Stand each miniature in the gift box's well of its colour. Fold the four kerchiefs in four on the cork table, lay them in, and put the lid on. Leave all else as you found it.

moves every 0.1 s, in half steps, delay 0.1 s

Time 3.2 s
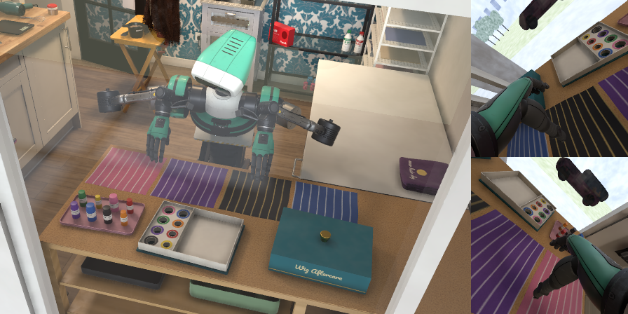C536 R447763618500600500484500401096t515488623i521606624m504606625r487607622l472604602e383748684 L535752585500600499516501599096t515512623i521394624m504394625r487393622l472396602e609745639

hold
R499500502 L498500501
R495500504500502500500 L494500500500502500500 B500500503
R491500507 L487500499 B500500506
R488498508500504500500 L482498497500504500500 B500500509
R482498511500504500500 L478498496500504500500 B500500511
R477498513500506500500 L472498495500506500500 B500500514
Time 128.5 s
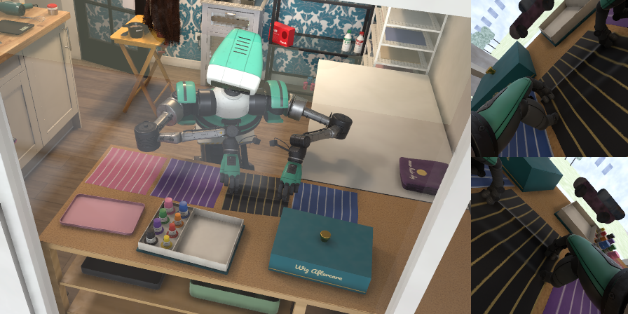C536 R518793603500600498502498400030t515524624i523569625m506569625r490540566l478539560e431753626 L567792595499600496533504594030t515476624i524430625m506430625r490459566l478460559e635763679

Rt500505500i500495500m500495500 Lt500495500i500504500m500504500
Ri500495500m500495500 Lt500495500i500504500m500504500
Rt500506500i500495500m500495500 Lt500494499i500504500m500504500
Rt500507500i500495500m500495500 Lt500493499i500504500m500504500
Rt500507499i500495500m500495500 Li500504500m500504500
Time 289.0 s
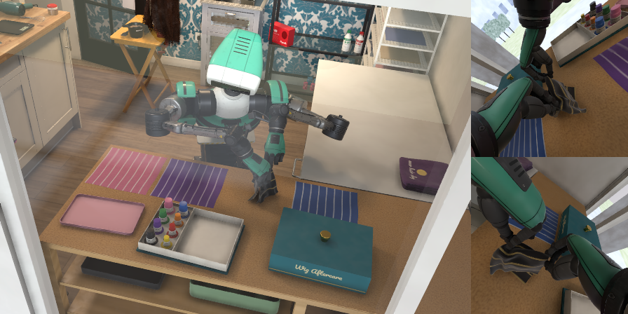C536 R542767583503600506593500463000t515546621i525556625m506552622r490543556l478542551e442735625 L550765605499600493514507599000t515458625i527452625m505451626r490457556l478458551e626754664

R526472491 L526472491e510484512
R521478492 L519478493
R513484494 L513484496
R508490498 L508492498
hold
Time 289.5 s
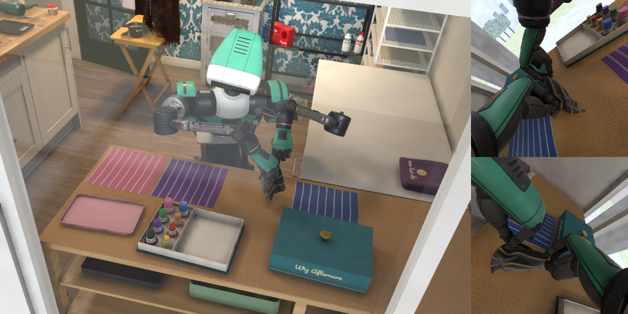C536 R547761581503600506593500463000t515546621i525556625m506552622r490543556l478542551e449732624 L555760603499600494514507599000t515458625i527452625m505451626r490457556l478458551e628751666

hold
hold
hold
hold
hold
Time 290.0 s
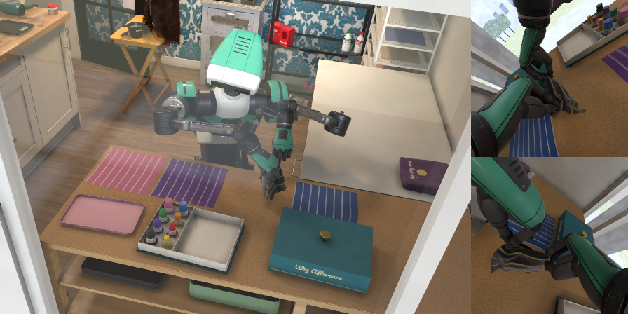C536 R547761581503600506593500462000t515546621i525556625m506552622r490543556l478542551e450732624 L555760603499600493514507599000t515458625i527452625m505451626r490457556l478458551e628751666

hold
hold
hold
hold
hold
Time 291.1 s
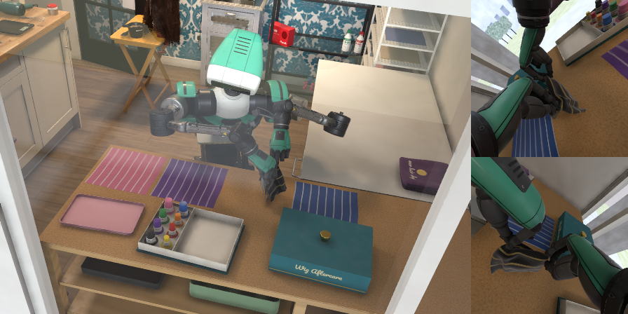C536 R546763582509600504593494463000t515546621i524556625m506552622r490543556l478542551e444734624 L554762603505599491514508599000t515458625i527452625m505451626r490457556l478458551e626751664

R474526511492500477500 L475524509492500477500
R470526512495500481500 L474526511492502477500
R469524515496500485500m500495498 L472524512492500479500
R466522513497500488500 L468524513496500485500
R466520513498500492500 L464522512497500488500
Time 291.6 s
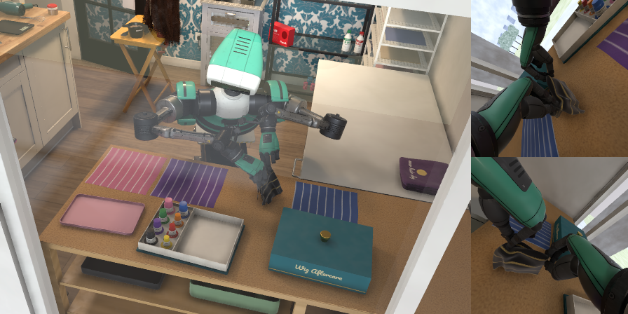C536 R539770584525597498590476463000t515546621i525556625m506552622r490543556l478542551e429742628 L548768605524596484516512598000t515458625i527452625m505451626r490457556l478458551e621750658

R466520513498500494500i497490496 L463522515497500490500
R466520513498500494500t502514494 L463520515498500492500e470482475
R464520514498500494500 L463520515498500494500e474470480
R466520513 L464520514498500494500e472464483
R468522513 L466522513e473470485
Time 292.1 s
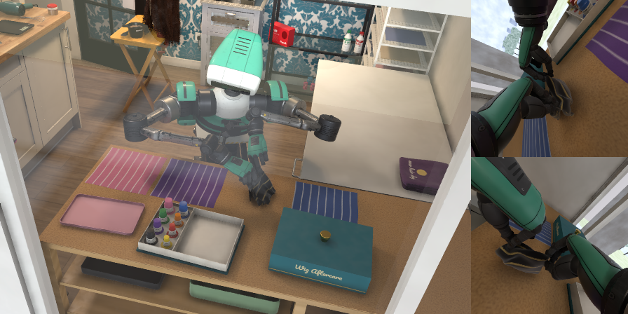C536 R531775587531595496588470464000t515546621i524556625m506552623r490543556l478542551e418747633 L539773609531593482517513598000t515458625i527452625m505451626r490457556l478458551e613747651

R468524513500498500500 L468526513e473482485
R468526513 L468528511e473486485
R470524510 L468528511e473482487
R470526512501500502500 L470526512e473488487
R472526512501500504500 L470526512501500502500e473502485
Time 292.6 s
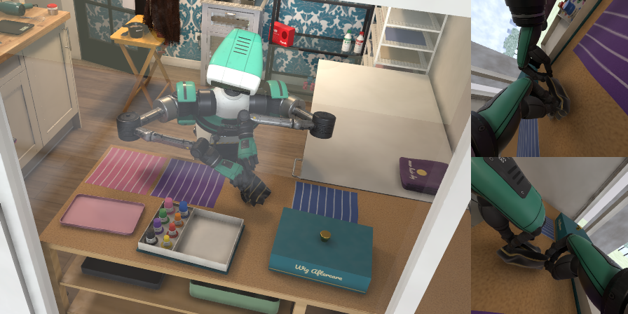C536 R523781590532595496588469464000t515546621i524556625m506552623r490543556l478542551e411750639 L531780611533593481518513598000t515458625i527452625m505451626r490457556l478458551e606742647

R472526510504500507500 L470530512502500506500e479514485
R474526509505500509500 L472530510503500510500
R476524511505500509500 L475526509503500510500
R480520510503500510500 L479520508502500508500
R483514507503500510500 L483516507502500506500
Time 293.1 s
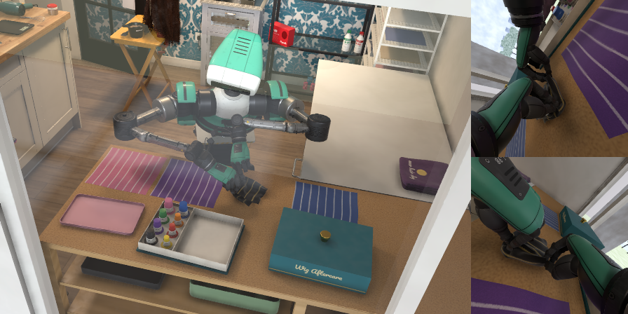C536 R516788592527596498590475463000t515546621i524556625m506552623r490543556l478542551e407751642 L524787614528594483517513598000t515458625i527452625m505451626r490457556l478458551e601744644

R489510505 L487512506502500506500
hold
R499502502501500502500 L499502502
hold
R500500500
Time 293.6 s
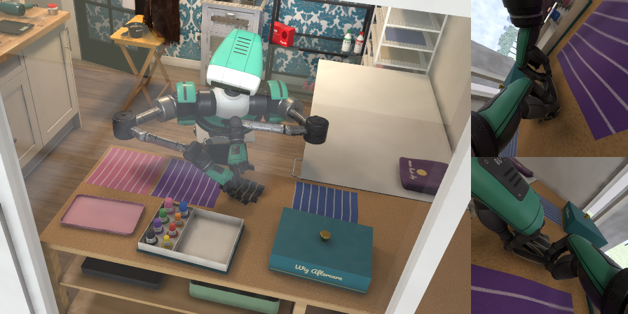C536 R513790593522598499591479463000t515546621i524556625m506552623r490543556l478542551e406751643 L521790615524596484516512598000t515458625i527452625m505451626r490457556l478458551e600746643

hold
Rt502510495i498492497m499497498l500500501 Lt503476490i494509496m500510494l500500501
R500498500t501497500i499501499m500506501r500500502 L500498500t501493497i497498500m501497498r500502504l500500503
Rt500482502i500511500m500515502r500498507l501499504 Lt500513499i498483501m502483500r500503508l501502507
Rt500477503i500515500m501515502r500498505l501498505 Lt501520499i499482500m501480500r500502505l501502504
R501498502t500480503i500513501m500513502r500499503 Lt501522499i500479498m501481500r500500503l500501502
Rt500490501m500507501r500500502 Lt500512499i499488499m500491499r500500502l500500502
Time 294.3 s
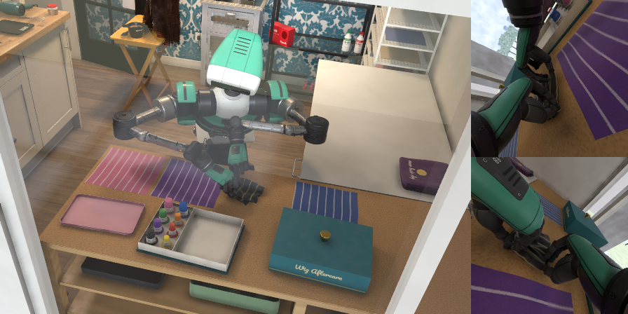C536 R513790593522598499591480463018t515532623i524565625m506564624r490541561l478541555e406751643 L521790615524596484516512598013t515467625i524440626m506437626r490460562l479460556e600746643

Rl500500502 Lt500504500i500495500m500497500
Rr500500502 Lr500500502
Rr500500502l500500502 Lt500499500r500500502l500500501
Rr500500502 Lt500499500
hold
R500498500l501499501 L500498500l500501501
Rr500499501
R500496500
L501498502l501500500
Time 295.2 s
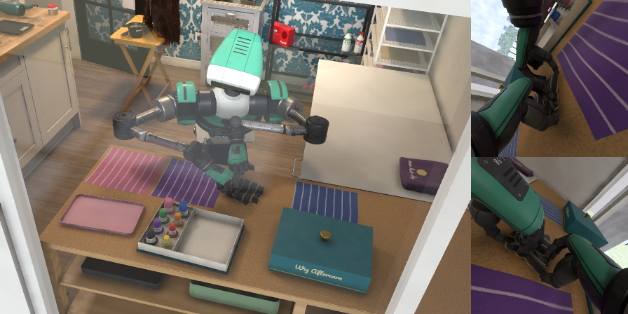C536 R513790593522598499591480463034t515522624i523572625m506571626r490540566l479539559e406751643 L521789615524596484516512598034t515478624i524429625m506428625r490460566l478461559e600746643

L501496502
R500498500
hold
R500492500 L500492500
R501486502e497488503 L500484500
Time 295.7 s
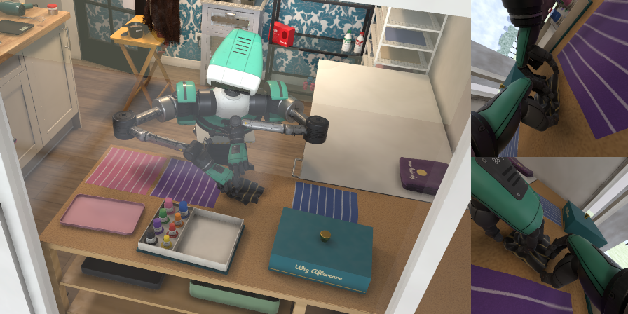C536 R513790593522598499591480463034t515522624i523572625m506571626r490540566l479539560e406751643 L521789615524596484516512598034t515478624i524429625m506428625r490460566l479461559e600746643

R501476502 L500472500
R498466501 L501464502
R499460498501500502500 L501460504501500504500
R498460494502500508500 L502460506506500513500
R498464492506500513500 L504466507508500521500
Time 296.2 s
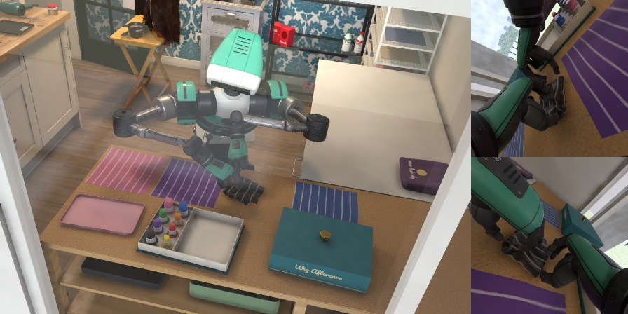C536 R513783593522598499591480463034t515522624i523572625m506571626r490540566l479539560e407748643 L521782616524596484516512598034t515478624i524429625m506428625r490460566l479461559e600744644

R497466488506500515500 L507472509509500525500
R497472490506500515500 L507478509508500521500
R498480492503500512500 L504482507506500515500
R499488496502500508500 L501488504503500510500
hold
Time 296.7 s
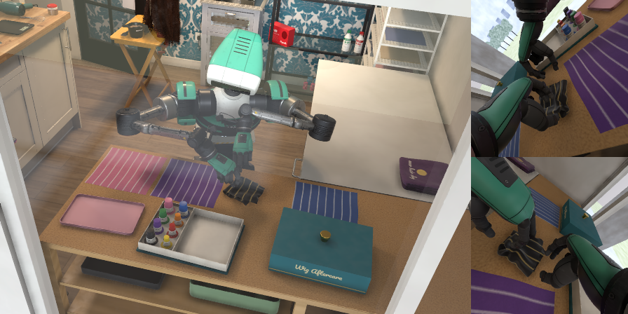C536 R512776591511599504592492462034t515522624i523572625m506571626r490540566l479539560e411744639 L522776618507599490515509599034t515478624i524429625m506428625r490460566l479461559e607745647

hold
hold
B500500499
B499500492
B498500478
R499498502 B497501461
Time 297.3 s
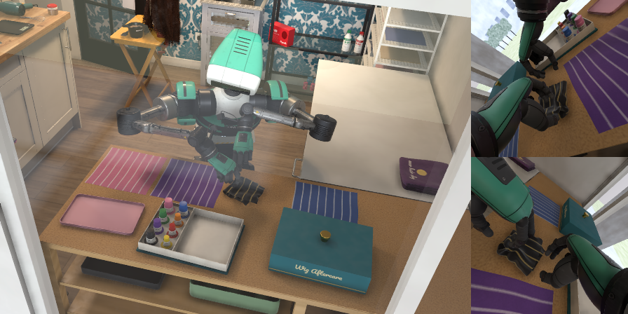C536 R511775591509600504592493462034t515522624i523572625m506571626r490540566l479539560e412743639 L521775618505599491515508598034t515478624i524429625m506428625r490460566l479461559e607746647

B496501446
B494501435
B493501427
B493501424
B494501425
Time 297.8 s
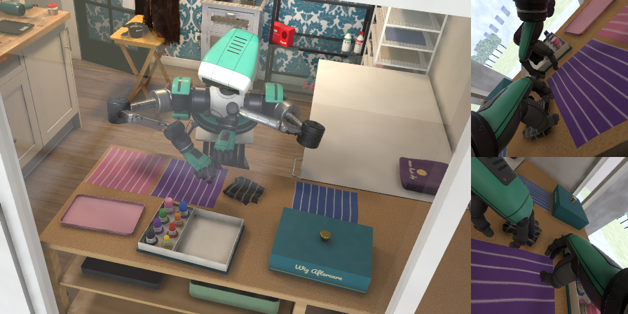C536 R485775596510599502583493445034t515522624i523572625m506571626r490540566l479539560e397743662 L500775620503599490533508594034t515478624i524429625m506428625r490460566l479461559e590746633

B495501431
B495501440
B496500454
B497500470
hold
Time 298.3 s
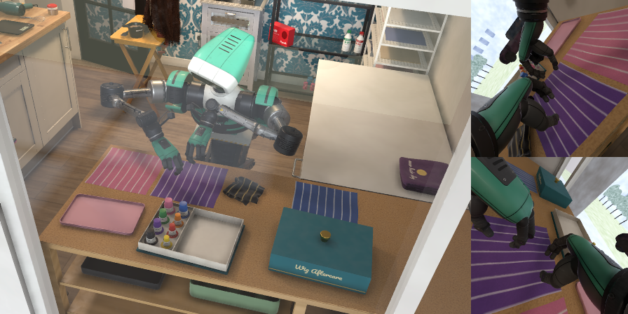C536 R456775607510599500569493428034t515522624i523572625m506571626r490540566l479539560e385743691 L476775628501599489553508584034t515478624i524429625m506428625r490460566l479461559e567746620

hold
hold
hold
hold
R499502502500506500500t500496500i500503500m500504500 L509500495t500504500i500496500m500496500
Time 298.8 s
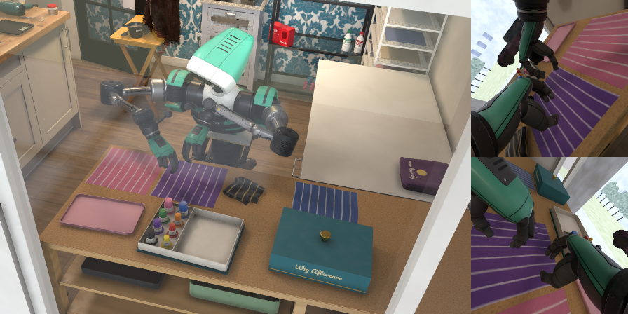C536 R454775609510599500568493427034t515522624i523572625m506571626r490540566l479539560e384743694 L474775629501599489555508583034t515478624i524429625m506428625r490460566l479461559e565746619

R497504505501512502500t500492500i500508500m500508500 L519504486502498499500t500508500i500492500m500492500
R494508508503520503500 L531506477504496501500
R492508508504526505500 L536508473504496501500
R492508508504528505500 L540508472504496501500
R492508508502528506500 L540508472504496501500
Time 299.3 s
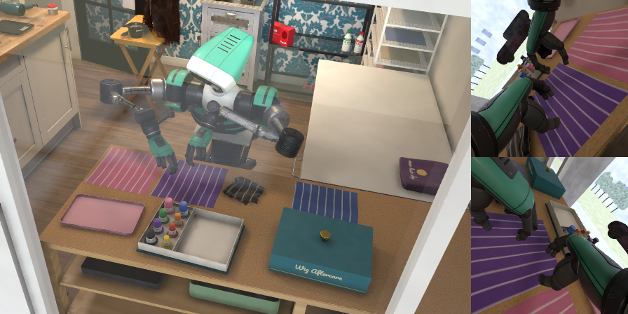C536 R452777610508600500558495419049t515515624i523579625m506579626r490540566l479539560e383743696 L479776625501600491553507584049t515485624i524421625m506421626r490460566l479461559e572748620

R491510511502528506500 L541508470504496501500
R491510511504528505500 L541508470504496501500
R493510510504528505500 L541506470504496501500
R492512508504528505500 L540508470504496501500
R494510508504528505500e502486501 L540508470504496499500e545502521
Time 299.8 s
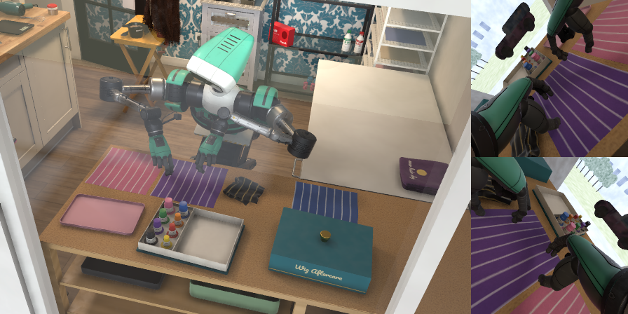C536 R450779612504600501536500407050t515514624i523579625m506579626r490540566l479539560e382741698 L489778617500600495551504586050t515485624i524421625m506421626r490460566l479461559e584751624

R494510508504528505500 L540508470504496499500
R495510505502528506500 L537512469506494500500
R496514507503528503500 L533518470506494500500
R496522507503526503500 L524528468506492500500
R494530510502522501500 L515534471504492499500
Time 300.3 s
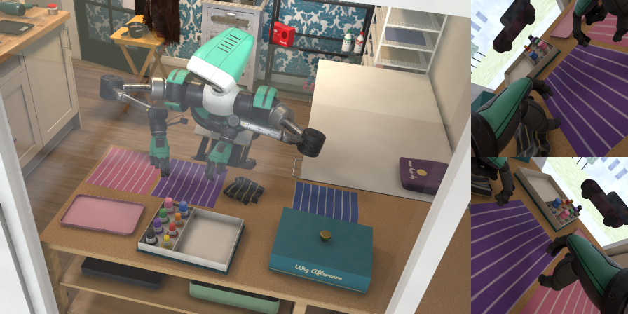C536 R448782614501600503512503401050t515514624i523579625m506579626r490540566l479539560e383739697 L499782610500600500547500588050t515485624i524421625m506421626r490460566l479461559e594753630

R498534509502518499500 L504536476504490499500
R500532506502516499500 L497532482504492499500
R503526503500514500500 L494526487504494499500
R503520503500510500500 L495520491502496499500
hold
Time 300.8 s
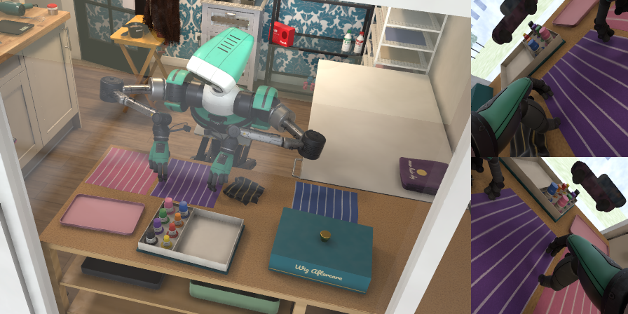C536 R448790616501600504496504400050t515514624i523579625m506579626r490540566l479539560e383741696 L500790604501600504541496591050t515485624i524421625m506421625r490460566l479461559e595756630

hold
hold
hold
hold
R500504500 L500504500
R500506500 L500506500
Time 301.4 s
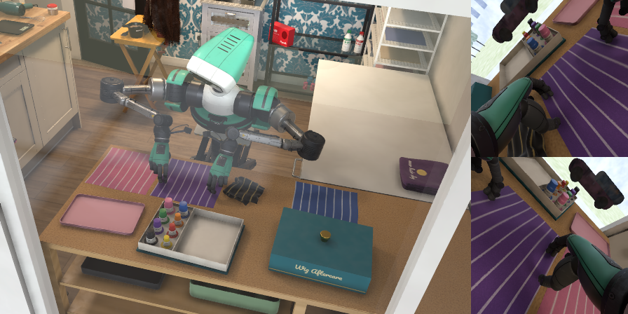C536 R448791616501600504494504400050t515514624i523579625m506579626r490540566l479539560e383741695 L499791604501600504540496592050t515485624i524421625m506421626r490460566l479461559e594757630

R500506500 L500506500
hold
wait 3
R500502500 L501502502
hold
hold
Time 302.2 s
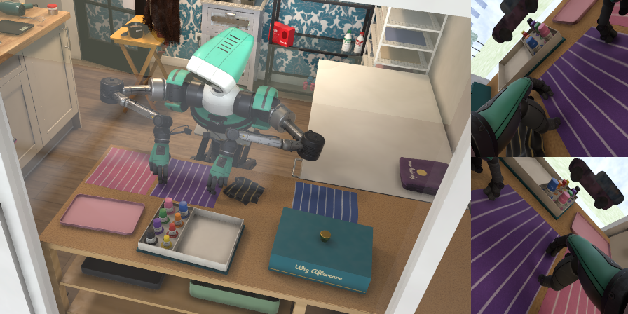C536 R448792616501600504494504400050t515514624i523579625m506579625r490540566l479539560e383741695 L499792604501600504540496592050t515485624i524421625m506421625r490460566l479461559e594757630

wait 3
R501502502
Rm500501500
hold
Lm500501500
hold
hold
R501502502t500506500i500495500m500495500 L501500502t500493500i500505500m500506500
R502502506t500511500i500489500m500489500 L502500506t500488500i500511500m500511500
R502502508t500512500i500488500m500488500 L502500508t500488500i500512500m500512500
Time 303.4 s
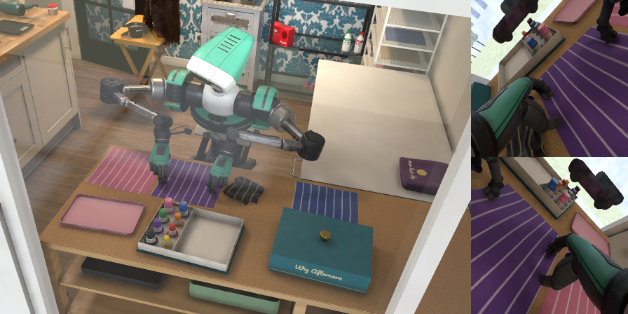C536 R448793616501600504494504400046t515517624i523577625m506579625r490540566l479539560e383742695 L499792604501600504540496592044t515482624i524424625m506422625r490460566l479461559e594757630

R503502510t500510500i500490500m500488500 L502500508t500494500i500507500
R501502510t500503500i500495500m500495500 L502500508t500497499i499501499m500502499r500500499
R501502510t500503500i500497500m500495500e499496504 L502500508t500501500i500501500m500502500r499500500
R500502508t500501500m500498500e499492504 L502500508t500498500i500503500m500504500r500500501
R502502508t500506499i500497499m500495499r500501498l500500499 L502500508i500503501r500500501e502492501
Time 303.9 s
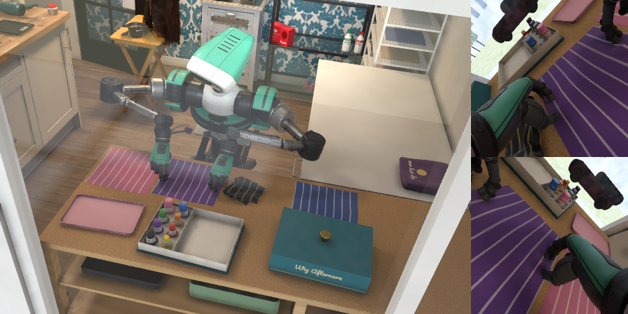C536 R448793618501600504494504400024t515528624i523565625m506569626r490540566l479539560e383741696 L500792606501600504540496592026t515474624i524433625m506431625r490460566l479461559e595757630

R503504510t501511497i499494498m500492497r500500497l501500497 L502500508i499500500m500502500r501500500
R503502510t501511497i499494499 L502500508t500493498i499502499m500504498r500500498l500500499
Ri500495499m500495499r500500497l501501497 Lt499500500i500501500m500501500r500500499l500500501
Rr500500497 Lt500497499i500503499m500503499l500500499
R500500500t499490503i501506501m500503502r500500502l500500502 Lt501494498i500505499m500503499r500500497l500500498
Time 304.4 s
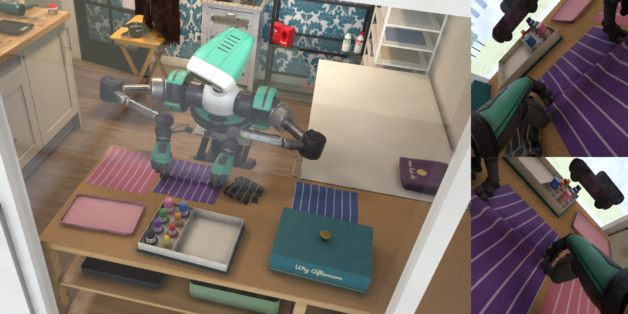C536 R449793619501600504494504400005t516539621i523558624m506561623r490540562l479540556e383741697 L500792607501600504540496592018t515469623i523436625m506436625r490460565l479461559e596756630

Rm500504502r500501503l500500502 Lt501490498i500506499m500505499l501500497
Rr500501503 Lr500500497
Ri500504501r500500502l500500502 Lr500500497l501499497
Ri500503501m500503501 Lt500500501
Rt500502500m500501501 Lt500502501r500500497l500500498
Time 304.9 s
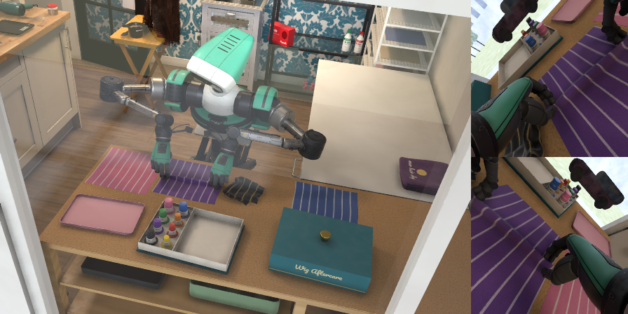C536 R449793619501600504494504400018t515529624i523563625m506562625r490540565l479539559e383741697 L500792607501600504540496592003t516460622i523442624m506441624r490460561l479460555e596756630

Rt500506500i500498501m500497501 L501500502t500498500i500503500m500503500r500500497l500500498
R499502504i500497501 L501500504t500495498i499504499m500504499l500500498
R500502506t500505500i500496500m500495500 L502500506t500494498r499499498l500499498
R502502508t500505500i500494500m500494500 L502500506i499503499m500503499
R502504508t500504500i500492499m500494500 L502500506l500499499
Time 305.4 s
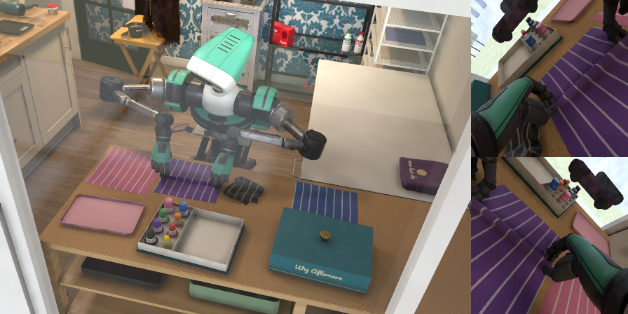C536 R449793620501600504494504400010t515536624i524562626m506559625r490540566l479539559e383741697 L501792608501600504540496592000t516459622i523444624m506444623r490459557l479460552e596756630

R503504510t499505500i500492499m500495500 L502500506r500499499l500499499
Rt499505500i500492499m500494500
Rt500505500i500498499m500494500 Lr500498499
Rt500507499i499499499m500493499 Lt500495499
Rt500506499i499498499m500497498
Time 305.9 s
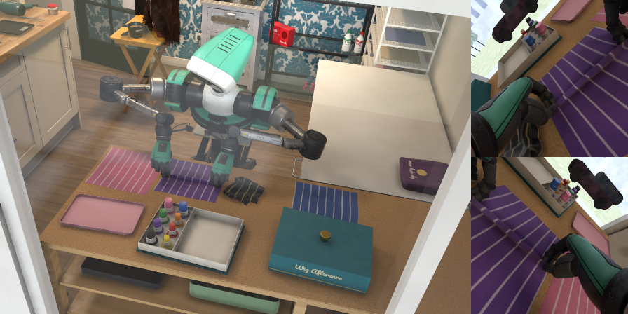C536 R449792621501600503494503400000t515540625i524555626m507553627r490540566l479539559e382741698 L501792609501600504540496592000t516459622i523445624m507444623r490458556l478459551e596756631

Rt500508497i499494499m499495497r500500499
Rt501512495i498491498m499492496r500500497l500500497 Li500504499m499503499
Rt501515494i498490497m499490495l501500497 Lt500495498
Rr500500497
Rr500500497l501501498 Lt500494498i499504499
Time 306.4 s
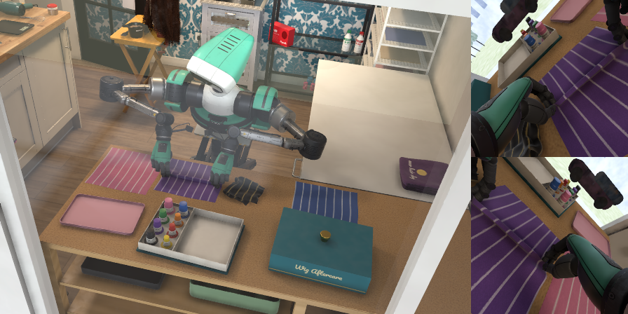C536 R449793621501600504494504400000t515540625i524553626m507553626r490540563l479539557e382741698 L501792609501600504540496592000t516459622i523445624m506444624r490457556l478459551e596756631

R501502504t502520492i498491496m498490495l500500498 L500496500t501491496i499506498m500505498
R502496501t502523491i497490496m498488494r500500497l500500498 L500492500t501488495i499507498m500506498
R501490502500500500500r500500497l500500498 L500486500498500501500t501487495i499508498
R500480500498500501500i497490496l500501498 L500478500
R499474498496500501500t501521491r500501498l500501498 L499474498496500501500t501486495i498508497m500506497
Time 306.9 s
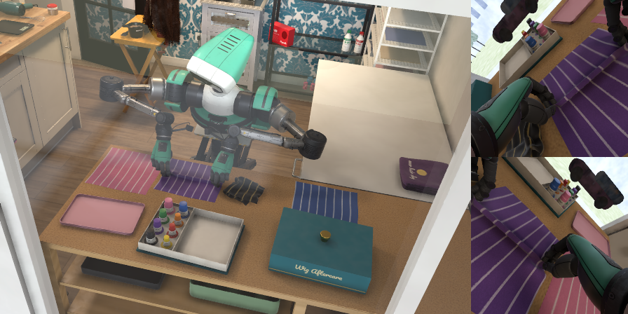C536 R449792621501600504494504400000t516542625i524553626m506551626r490540559l479540554e383741698 L501791609501600504540496592000t516459622i524446625m506446624r490457556l478459551e596756631

R499470498496500501500r500501498l500501498 L499472498
R499472498496500501500 L499474498496500499500m500507497
R499476498r500501499l500501499 L499474498t501486494i498509496m499507497
R499480498498500501500 L499478498498500501500
R499484498498500501500r499501499 L501484498
